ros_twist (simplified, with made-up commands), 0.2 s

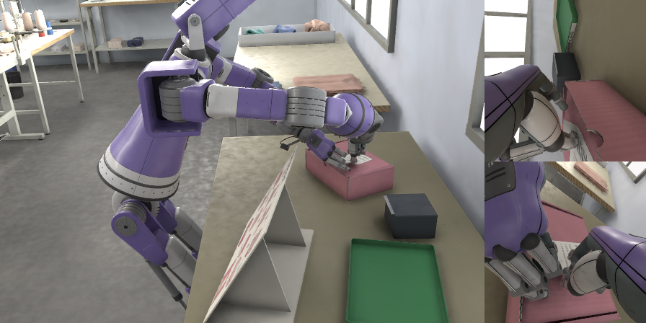R 548 28 894, 1 4 -100, 8 100 4, 0, tips 17 58 112, 21 42 64, 6 40 64, -10 38 59. L 517 28 890, 79 6 -61, -15 98 -9, 24, tips 12 -20 124, 15 -73 126, 6 -44 74, -10 -40 66. Base. Camera 246 -1370 1579, -3 90 -43, 100 1 -5

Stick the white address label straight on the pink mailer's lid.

right_twist: {linear: {x: -0.004, y: 0.008, z: 0.010}, angular: {x: 0.00, y: 0.00, z: 0.00}}
right_gripper: {position: 0.000}
right_thumb: {thumb_x: 0.000, thumb_y: 0.000, thumb_z: 0.000}
right_index: {index_x: 0.000, index_y: 0.000, index_z: 0.000}
right_middle: {middle_x: 0.000, middle_y: 0.000, middle_z: 0.000}
right_ring: {ring_x: 0.000, ring_y: 0.000, ring_z: 0.000}
left_twist: {linear: {x: 0.000, y: 0.000, z: 0.000}, angular: {x: 0.00, y: 0.00, z: 0.00}}
left_gripper: {position: 0.009}
left_thumb: {thumb_x: 0.000, thumb_y: 0.000, thumb_z: 0.000}
left_index: {index_x: 0.000, index_y: 0.000, index_z: 0.000}
left_middle: {middle_x: 0.000, middle_y: 0.000, middle_z: 0.000}
left_ring: {ring_x: 0.000, ring_y: 0.000, ring_z: 0.000}
cmd_vel: {linear: {x: 0.000, y: 0.000}, angular: {z: 0.00}}
